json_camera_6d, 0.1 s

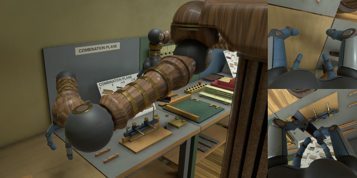R 109 -9 1339, -1 94 33, -92 -15 37, 110, tips 0 -63 179, 19 0 167, -1 67 179, -19 0 167. L -256 234 1001, -1 94 33, 99 -4 13, 129, tips 0 74 179, 74 0 178, 0 -74 179, -74 0 179. Base. Camera 728, 1 -94 -33
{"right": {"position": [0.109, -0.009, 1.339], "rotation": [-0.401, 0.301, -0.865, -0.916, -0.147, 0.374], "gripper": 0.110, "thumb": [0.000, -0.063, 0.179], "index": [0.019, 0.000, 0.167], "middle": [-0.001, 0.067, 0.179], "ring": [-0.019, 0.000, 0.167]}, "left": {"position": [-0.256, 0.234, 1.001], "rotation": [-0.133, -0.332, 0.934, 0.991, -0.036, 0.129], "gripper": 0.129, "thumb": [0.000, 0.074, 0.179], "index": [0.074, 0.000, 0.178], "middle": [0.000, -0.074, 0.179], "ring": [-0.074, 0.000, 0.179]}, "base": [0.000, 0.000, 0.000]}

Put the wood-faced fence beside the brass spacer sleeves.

{"right": {"position": [0.110, -0.005, 1.320], "rotation": [-0.245, 0.320, -0.915, -0.970, -0.093, 0.226], "gripper": 0.094, "thumb": [0.000, -0.028, 0.168], "index": [0.019, 0.000, 0.167], "middle": [0.001, 0.016, 0.161], "ring": [-0.020, 0.000, 0.167]}, "left": {"position": [-0.257, 0.235, 1.001], "rotation": [-0.133, -0.333, 0.934, 0.991, -0.036, 0.129], "gripper": 0.130, "thumb": [0.000, 0.074, 0.179], "index": [0.074, 0.000, 0.178], "middle": [0.000, -0.075, 0.179], "ring": [-0.075, 0.000, 0.179]}, "base": [0.000, 0.000, 0.000]}
